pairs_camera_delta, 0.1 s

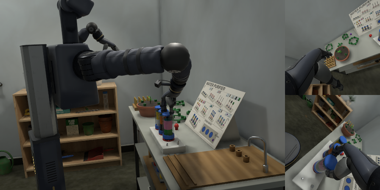R 125 93 1216, 5 98 19, -35 -17 92, 49, tips 14 14 124, 24 79 125, 7 78 125, -10 42 56, -22 42 51. L -208 -242 1628, 5 98 20, -93 12 -34, 96, tips 15 12 123, 21 -106 124, 4 -106 125, -13 -107 122, -28 -104 102. Base. Camera 502, -5 -98 -20

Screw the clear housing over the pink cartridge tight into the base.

R: position x=-1 y=+1 z=+0 rotation rx=+0.8 ry=+16.2 rz=+3.3 grip=-15 thumb thumb_x=+2 thumb_y=+17 thumb_z=-2 index index_x=-1 index_y=-9 index_z=-1 middle middle_x=+0 middle_y=-9 middle_z=-2 ring ring_x=+0 ring_y=+0 ring_z=+0 little little_x=+0 little_y=+0 little_z=+0 | L: position x=+0 y=+0 z=+1 | base forward=+0 left=+0 turn_left=+0.0
